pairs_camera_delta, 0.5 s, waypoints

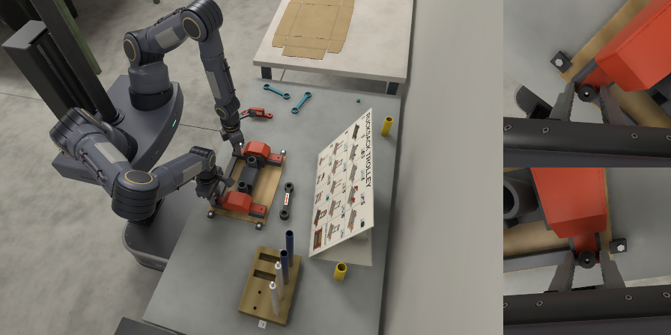R -130 105 1241, 10 59 80, -37 77 -52, 33. L -60 -77 1367, 10 59 80, 39 72 -58, 33. Base. Camera 1095, -10 -59 -80

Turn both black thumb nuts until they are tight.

R: position x=+0 y=+0 z=+0 rotation rx=+0.1 ry=+0.2 rz=+0.3 grip=-33 | L: position x=+1 y=+0 z=-1 rotation rx=+0.1 ry=-0.1 rz=+0.1 grip=-33 | base forward=+0 left=+0 turn_left=+0.0
